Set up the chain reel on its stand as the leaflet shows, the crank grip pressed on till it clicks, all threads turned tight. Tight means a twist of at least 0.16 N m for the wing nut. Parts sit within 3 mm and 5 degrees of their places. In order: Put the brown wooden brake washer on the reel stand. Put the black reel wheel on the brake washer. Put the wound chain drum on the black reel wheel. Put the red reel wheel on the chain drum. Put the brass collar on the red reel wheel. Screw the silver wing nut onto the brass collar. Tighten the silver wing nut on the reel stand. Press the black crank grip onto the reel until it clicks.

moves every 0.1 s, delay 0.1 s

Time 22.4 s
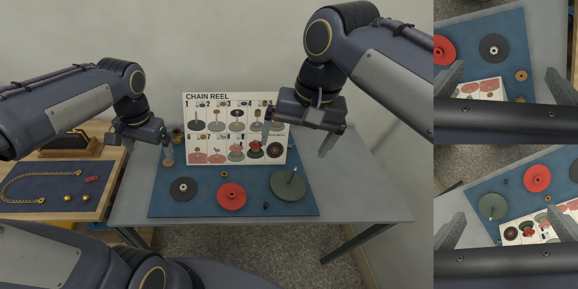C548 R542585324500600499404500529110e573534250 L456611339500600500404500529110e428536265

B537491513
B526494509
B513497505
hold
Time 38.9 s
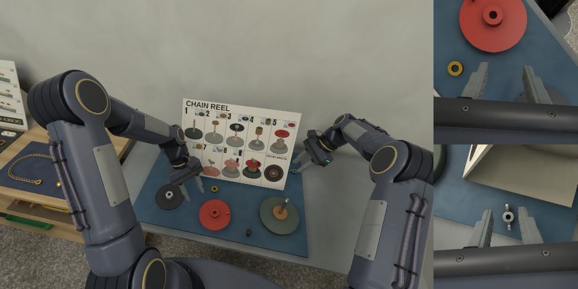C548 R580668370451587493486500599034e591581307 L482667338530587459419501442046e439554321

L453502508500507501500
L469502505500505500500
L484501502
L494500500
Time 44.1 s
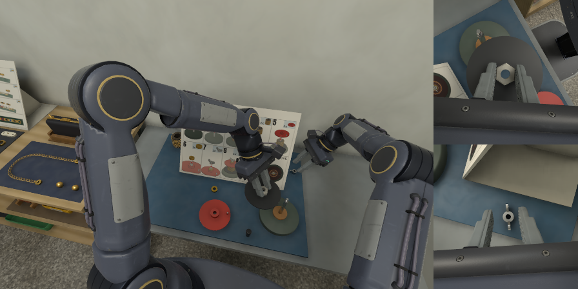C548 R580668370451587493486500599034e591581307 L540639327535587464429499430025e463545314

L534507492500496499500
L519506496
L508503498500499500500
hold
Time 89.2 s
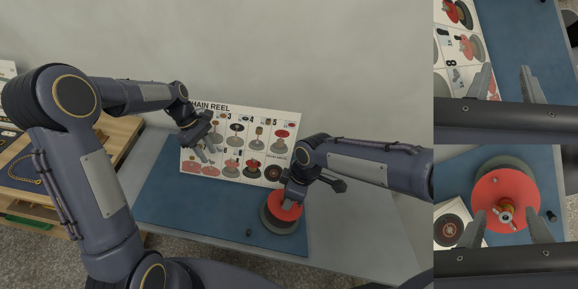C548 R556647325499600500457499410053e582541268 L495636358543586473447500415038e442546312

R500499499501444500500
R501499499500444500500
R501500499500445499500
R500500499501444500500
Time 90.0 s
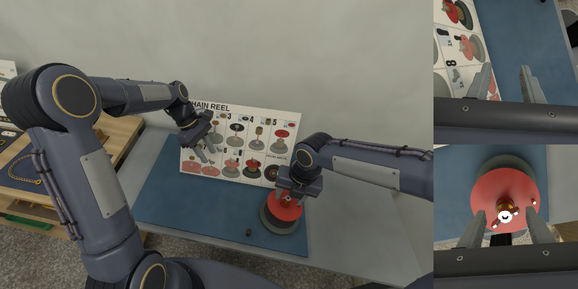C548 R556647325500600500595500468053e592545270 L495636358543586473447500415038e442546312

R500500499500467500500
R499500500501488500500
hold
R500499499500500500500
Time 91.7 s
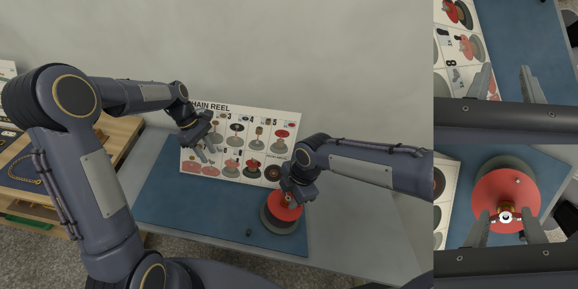C548 R556647325500600500515500401042e586542269 L495637358543586473447500415038e442546312

R500499499499557500500
R500499499499557500500
R500499499500556500500
R500499499500557500500
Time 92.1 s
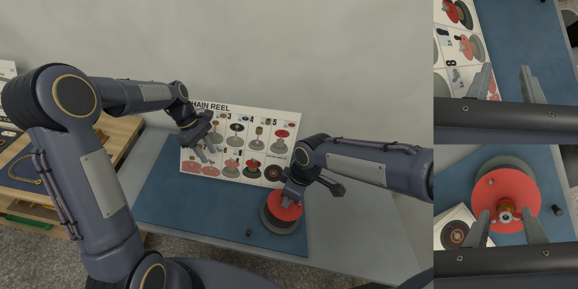C548 R556647325500600500436500423042e581540268 L495636358543586473447500415038e442546312

R500499499499556501500
R500499499500556501500
R500499499500556500500
R500499499500556500500
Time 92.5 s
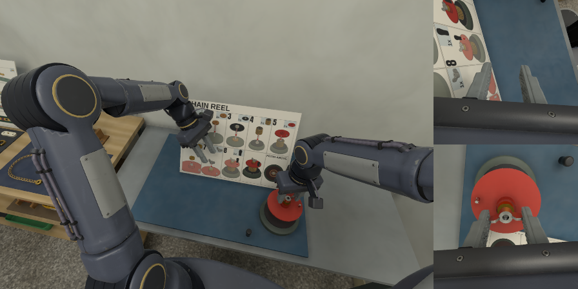C548 R556647325500600500400500497042e576538268 L495637358543586473447500415038e442546312

R500499499500556500500
R500499499500557500500
R500499499500556501500
R500499499500556500500
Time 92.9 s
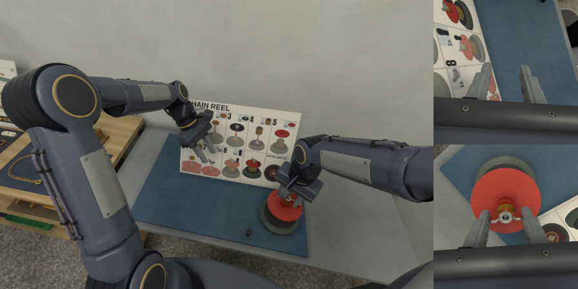C548 R556647325500600500424500565042e570537267 L495637358543586473447500415038e442546312

R501499499500557500500
R501499499500556500500
R500499499500555500500
R500499499500556500500
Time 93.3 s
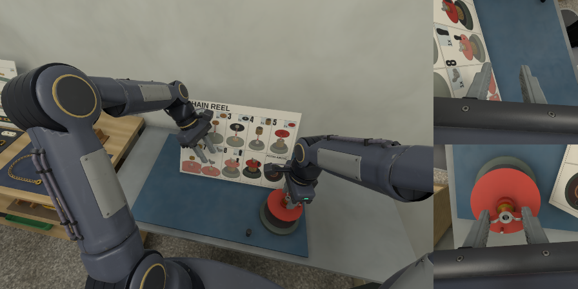C548 R556647325499600500508500600042e564536267 L495637358543586473447500415038e442546312

R500499499500556500500
R500499499500556500500
R500499498499557500500
R500499498499552500511e469503502
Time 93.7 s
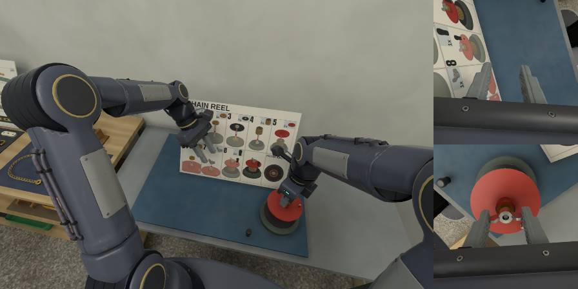C548 R556647325500600500580500560042e555535267 L495637358543586473447500415038e442546312

R501499499500533500500
R500499499500512500500e488501501
hold
hold
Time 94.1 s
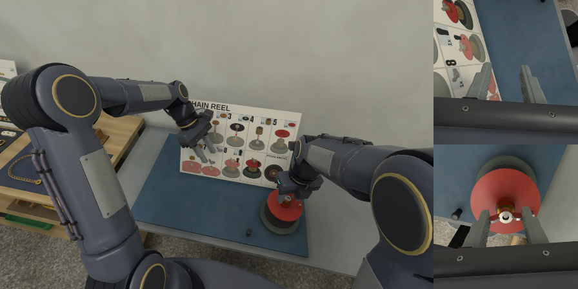C548 R556647325500600500599500514042e546536267 L495636358543586473447500415038e443545312

hold
R501500498500496500500
R501500498500477500500
R501500499500455500500
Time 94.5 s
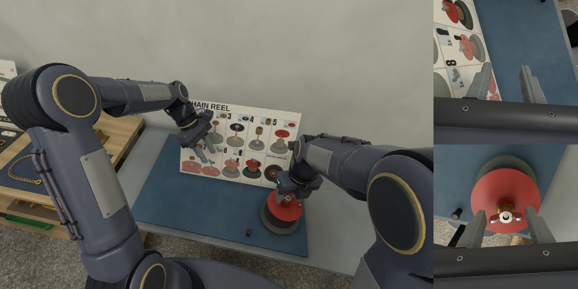C548 R556647325500600500599500514053e546536267 L495637358543586473447500415038e442546312

R500499499500445500500
R500499499501444501500
R500499499501444501500
R501499499500443500500
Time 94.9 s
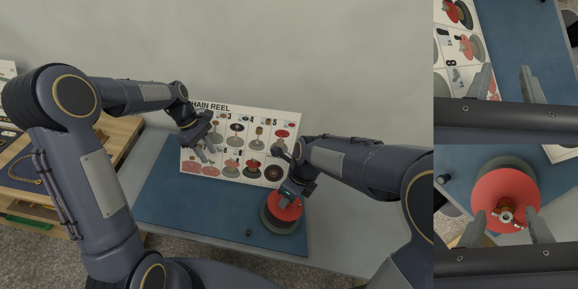C548 R556647325500600500563500578053e555535267 L495637358543586473447500415038e442546312

R500499499500444499500
R500499499500445500500
R500500499500444500500
R500500499500443500500
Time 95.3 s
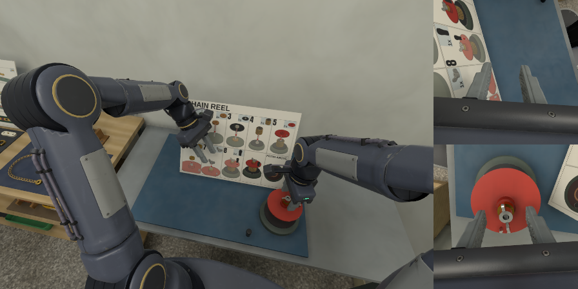C548 R556647325500600500484500599053e564536267 L495637358543586473447500415038e442546312

R500499499500444500500
R500499499500444500500
R500500499500444501500
R500500499500444500500
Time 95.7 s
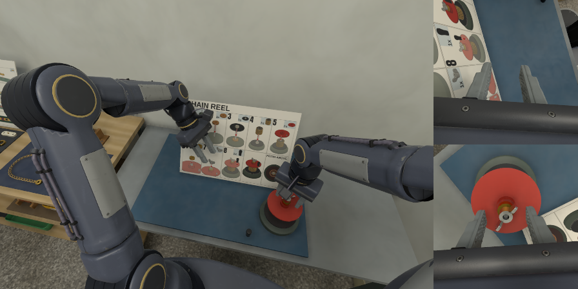C548 R556647325500600500415500553053e570537267 L495637358543586473447500415038e442546312

R501499499501445500500
R500499499501443500500
R500499498500443500500
R500500499500444500500
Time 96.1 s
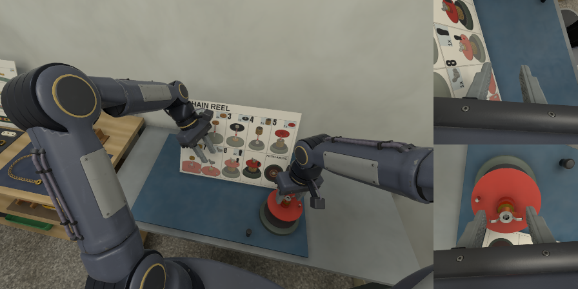C548 R556647325500600500404500472053e576538267 L495637358543586473447500415038e442546312

R500500499500444500500
R500500499500443500500
R500499499501444500500
R500499499501443500500
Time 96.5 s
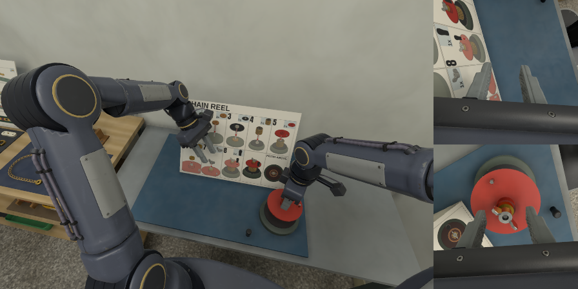C548 R556647325500600500456500410053e582540268 L495637358543586473447500415038e442546312

R500499499500444500500
R500500499500443500500
R500500499501443500500
R500500499501444500500
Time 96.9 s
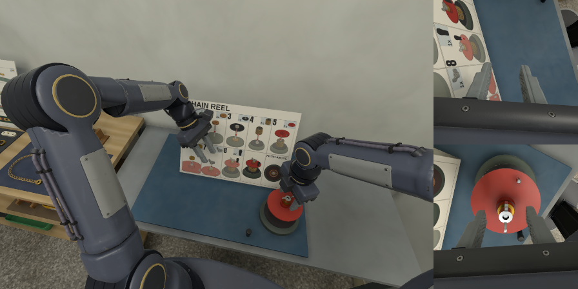C548 R556647325499600500539500408053e587543269 L495637358543586473447500415038e442546312

R500499499500443500500
R500499499500444500500
R500499499501444500500
R500500499501449500478
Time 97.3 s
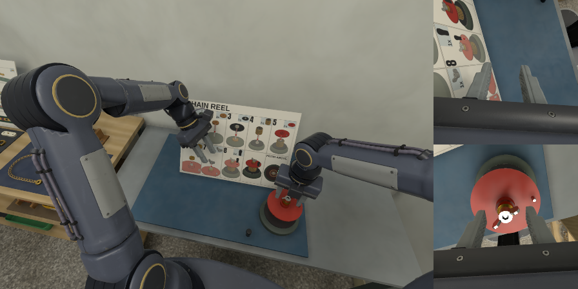C548 R556647325499600500595500468053e592545270 L495637358543586473447500415038e442546312

R500500499500467500500
hold
R500499499
hold
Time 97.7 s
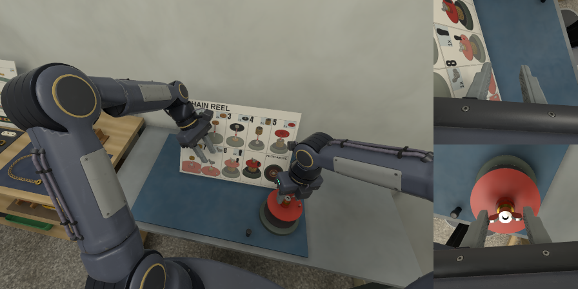C548 R556647325499600500599501517043e595547270 L495637358543586473447500415038e442546312

hold
hold
hold
R500499499500525500500
R500499499500550500500
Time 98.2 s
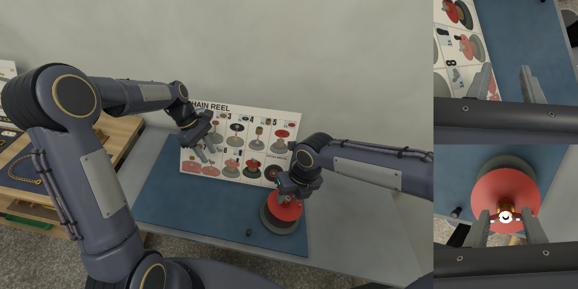C548 R556647325499600500599501513042e595547270 L495637358543586473447500415038e442546312

R500499499500560500500
R500499499500559500500
R500499499500560500500
R500499499500560500500
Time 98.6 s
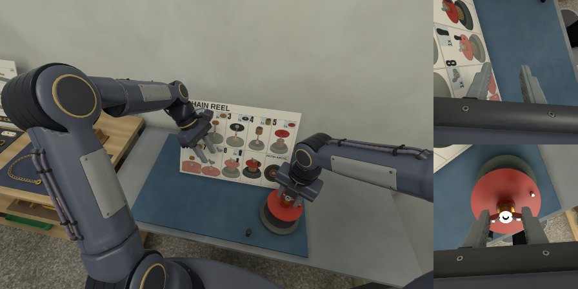C548 R556647325499600500573501431042e590544269 L495637358543586473447500415038e442546312

R501499499499560500500
R501499499499561500500
R501499499500559500500
R501499499500560500500
